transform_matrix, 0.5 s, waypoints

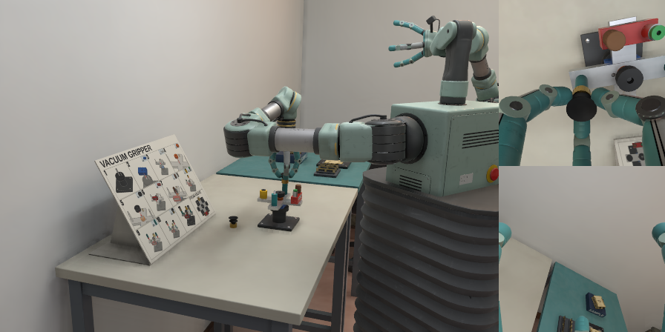R 424 -218 561, 82 57 -7, 58 -81 12, 142, tips 0 -82 147, 71 41 147, -71 41 147. L 467 200 149, 0 0 -100, -87 50 0, 23, tips 0 19 146, 18 -10 146, -17 -10 146. Base. Camera -740 1062 538, 83 -50 -24, -51 -86 1
right matrix: -0.012 0.578 0.816 0.424 0.141 -0.807 0.573 -0.218 0.990 0.122 -0.071 0.561; gripper: 0.142; thumb: 0.000 -0.082 0.147; index: 0.071 0.041 0.147; middle: -0.071 0.041 0.147
left matrix: -0.501 -0.865 -0.004 0.467 -0.865 0.501 -0.003 0.200 0.005 0.002 -1.000 0.149; gripper: 0.023; thumb: 0.000 0.019 0.146; index: 0.018 -0.010 0.146; middle: -0.017 -0.010 0.146
base: 0.000 0.000 0.000

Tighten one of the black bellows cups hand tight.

right matrix: -0.011 0.578 0.816 0.424 0.141 -0.807 0.573 -0.218 0.990 0.122 -0.073 0.561
left matrix: -0.871 -0.491 -0.006 0.467 -0.491 0.871 0.000 0.200 0.005 0.002 -1.000 0.148; gripper: 0.008; thumb: 0.000 0.008 0.141; index: 0.000 0.000 0.138; middle: -0.001 0.000 0.138
